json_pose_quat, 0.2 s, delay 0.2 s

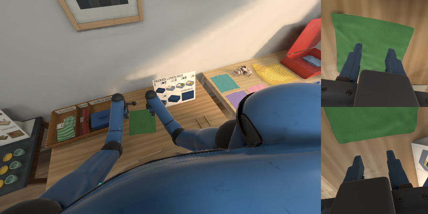R 519 -115 922, 0 0 -100, 97 -24 0, 42. L 569 92 921, 0 0 -100, 97 -24 0, 43. Base. Camera 94 -24 1707, 49 -18 -85, -35 -94 0
{"right": {"position": [0.519, -0.115, 0.922], "rotation": [0.001, -0.788, -0.616, 0.000], "gripper": 0.042}, "left": {"position": [0.569, 0.092, 0.921], "rotation": [0.000, 0.787, 0.618, 0.001], "gripper": 0.043}, "base": [0.000, 0.000, 0.000]}

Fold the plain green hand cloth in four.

{"right": {"position": [0.520, -0.115, 0.901], "rotation": [0.002, -0.788, -0.615, 0.001]}, "left": {"position": [0.570, 0.092, 0.900]}}
